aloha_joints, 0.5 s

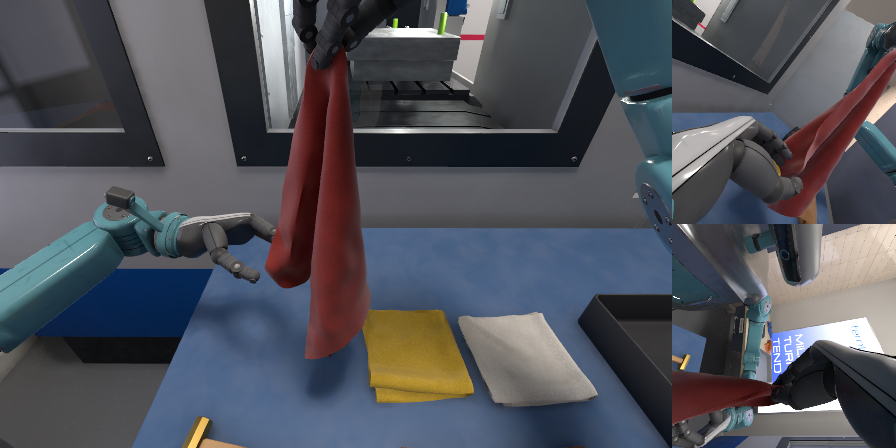R joints 110 12 -37 71 118 -93 -68, 482 8 438, 25 56 -79, -72 65 24, 0, tips 16 43 125, 22 51 126, 4 49 124. L joints 70 39 -53 79 142 -71 6, 504 90 188, -72 -68 -14, -69 72 0, 28, tips 15 -25 124, 21 -68 125, 4 -68 125. Torso joints 199. Base. Head 0 36. Camera 203 0 468, 81 0 -58, 0 -100 0
[1.216, 0.684, -0.919, 1.376, 2.486, -1.243, 0.106, 0.29, 0.015, -0.025, 0.124, 0.021, -0.068, 0.125, 0.004, -0.068, 0.125, 1.924, 0.211, -0.645, 1.233, 2.057, -1.629, -1.190, 0.00, 0.016, 0.043, 0.125, 0.022, 0.051, 0.126, 0.004, 0.049, 0.124, 0.199, 0.000, 0.000, 0.000, -0.001, 0.621]

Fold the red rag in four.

[1.183, 0.699, -0.920, 1.472, 2.470, -1.174, 0.130, 0.30, 0.015, -0.025, 0.124, 0.021, -0.068, 0.125, 0.004, -0.068, 0.125, 1.924, 0.211, -0.645, 1.232, 2.057, -1.629, -1.191, 0.00, 0.018, 0.073, 0.109, 0.019, 0.030, 0.116, 0.005, 0.041, 0.120, 0.199, 0.000, 0.000, 0.000, -0.001, 0.622]
